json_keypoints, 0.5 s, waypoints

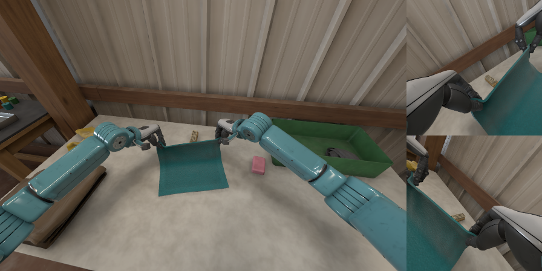R 620 -115 126, 17 20 -96, 95 22 21, 0, tips 15 38 125, 22 51 126, 4 50 125. L 617 122 120, 13 -30 -95, -94 27 -21, 0, tips 15 -38 126, 21 -50 125, 5 -50 126. Base. Head -5 42. Camera 149 -7 579, 74 -6 -67, -9 -100 0
{"right": {"points": [599.4, -139.4, 241.4, 610.1, -117.1, 123.6, 629.2, -112.7, 127.9], "thumb": [14.9, 37.7, 125.3], "index": [21.5, 51.2, 125.8], "middle": [4.2, 50.2, 124.7]}, "left": {"points": [601.9, 157.9, 233.4, 607.9, 124.5, 117.9, 626.7, 119.2, 122.1], "thumb": [14.6, -37.6, 126.0], "index": [21.3, -49.8, 125.4], "middle": [4.7, -49.6, 125.7]}, "base": [0.0, 0.0, 0.000], "head": [-0.087, 0.732]}

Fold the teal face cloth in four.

{"right": {"points": [550.7, -141.9, 222.9, 575.6, -118.7, 107.4, 594.0, -113.5, 114.2], "thumb": [16.2, 52.9, 120.4], "index": [20.0, 40.8, 121.8], "middle": [4.4, 47.2, 123.2]}, "left": {"points": [548.2, 153.9, 217.0, 569.3, 123.3, 102.4, 587.1, 117.1, 109.1], "thumb": [16.5, -54.9, 120.4], "index": [20.6, -39.9, 121.7], "middle": [4.9, -45.0, 123.2]}, "base": [0.0, 0.1, 0.000]}
